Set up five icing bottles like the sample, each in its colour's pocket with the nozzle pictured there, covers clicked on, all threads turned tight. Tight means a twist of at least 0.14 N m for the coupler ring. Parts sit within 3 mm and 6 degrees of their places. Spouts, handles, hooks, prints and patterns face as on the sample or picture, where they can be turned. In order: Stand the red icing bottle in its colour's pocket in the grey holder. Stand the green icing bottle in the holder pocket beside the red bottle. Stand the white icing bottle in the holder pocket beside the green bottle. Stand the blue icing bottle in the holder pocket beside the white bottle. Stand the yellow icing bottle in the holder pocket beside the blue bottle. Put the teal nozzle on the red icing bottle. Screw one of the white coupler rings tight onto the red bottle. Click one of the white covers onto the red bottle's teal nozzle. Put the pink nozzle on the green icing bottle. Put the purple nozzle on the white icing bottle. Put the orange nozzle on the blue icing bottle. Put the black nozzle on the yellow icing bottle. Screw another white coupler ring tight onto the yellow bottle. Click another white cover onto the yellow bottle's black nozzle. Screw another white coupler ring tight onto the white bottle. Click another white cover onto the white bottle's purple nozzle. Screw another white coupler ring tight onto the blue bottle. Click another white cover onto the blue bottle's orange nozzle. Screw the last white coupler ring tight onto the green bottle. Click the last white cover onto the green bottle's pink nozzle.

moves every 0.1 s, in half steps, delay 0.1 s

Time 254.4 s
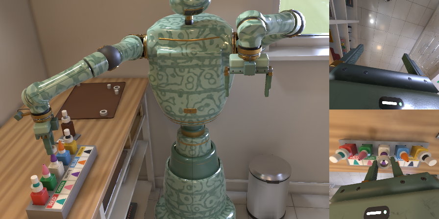C530 R386681506500600500489500599035e441614552 L557630494500600501599500488110e603590547

R499536503
R501526502
R501518502
R500512500
R498506501500506500500
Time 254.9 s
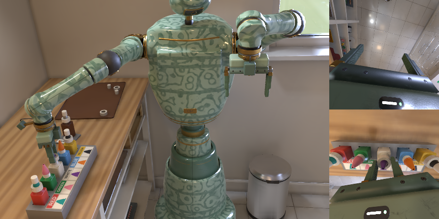C530 R386689506500600500489500599036e441618551 L557630494500600501599500488110e603590547

R498506501500536500500
R500508500502570499500
R500508500502594499500
R498508501499606498500
R499508503499610498500e500498500
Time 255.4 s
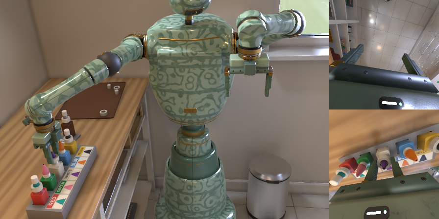C530 R386689505500600500533500594035e440619551 L557630494500600501599500488110e603590547

R499508503502610499500
R498508501501612497500
R498508501501612497500
R499508503501610497500
R499506503501612497500e496500500
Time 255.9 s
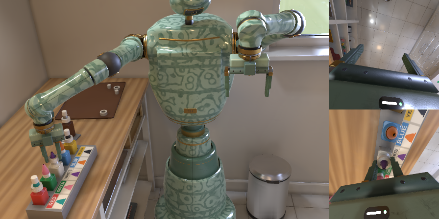C530 R386690505500600499600500510035e441619551 L557630494500600501599500488110e603590547

R499508503501612497500
R499508503501610497500
R499506503501612497500
R499506503501612497500
R499508503501610497500e494500501
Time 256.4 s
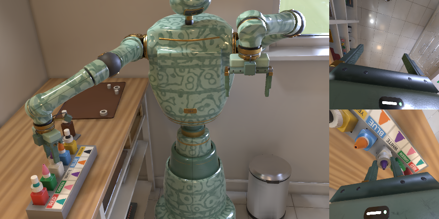C530 R386690505499600500567500426035e441619551 L557630494500600501599500488110e603590547

R500508504501612497500
R499506503501612497500
R499506503501612497500
R499506503499612498500
R500506504499610498500e500496500
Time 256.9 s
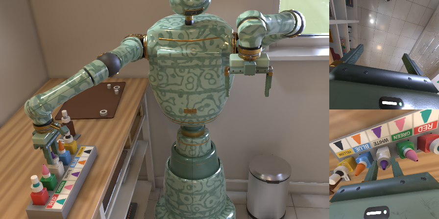C530 R386690505500600500470500405035e440619551 L557630494500600501599500488110e603591547

R500506504501610497500
R501508502501610497500
R501506502502592499500
R500506504502570499510
R500506504502540499509
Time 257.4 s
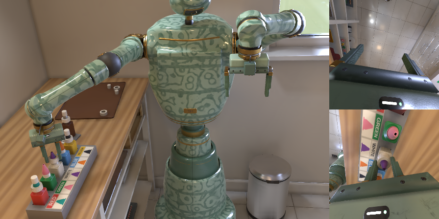C530 R386690506500600500403500477040e441620551 L557630494500600501599500488110e603590547

hold
hold
hold
hold
hold
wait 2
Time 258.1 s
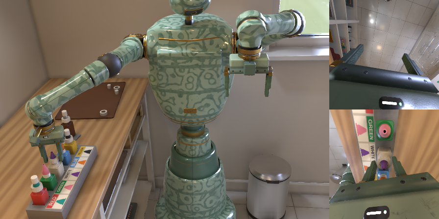C530 R386691506500600500401500488044e441620551 L557630494500600501599500488110e603590547

R500498500500466500500
R500498500498428501500e498494501
R500498500498406501500
R500498500500396500500
R500500500500392500500
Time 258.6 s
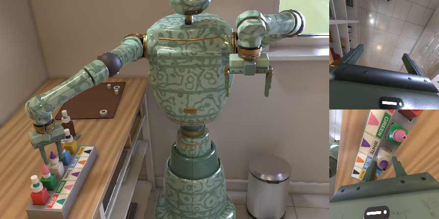C530 R386691506500600500422500438044e441619551 L557630494500600501599500488110e603590547

R498498501498390501500e501496502
R501498502498390501500
R501498502499390503500
R501500502501390502500
R500500500500390500500e495498503
